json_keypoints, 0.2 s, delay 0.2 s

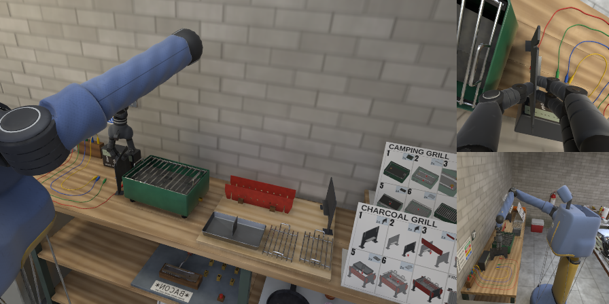R 729 -112 157, -1 6 -100, -12 99 6, 0, tips 0 -8 173, 15 11 176, -15 12 176. Base. Camera -522 -771 932, 87 10 -48, 15 -99 5
{"arm": {"points": [729.7, -119.8, 276.5, 730.0, -122.2, 156.1, 727.5, -102.4, 157.3], "thumb": [0.0, -8.2, 173.2], "index": [15.2, 11.5, 176.2], "middle": [-15.2, 12.0, 176.2]}, "base": [0.0, 0.0, 0.000]}

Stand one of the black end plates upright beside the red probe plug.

{"arm": {"points": [718.4, -132.3, 281.7, 718.3, -134.7, 161.3, 718.3, -114.8, 162.5], "thumb": [0.0, 6.1, 165.9], "index": [15.2, -2.2, 170.0], "middle": [-15.2, -0.7, 170.7]}}
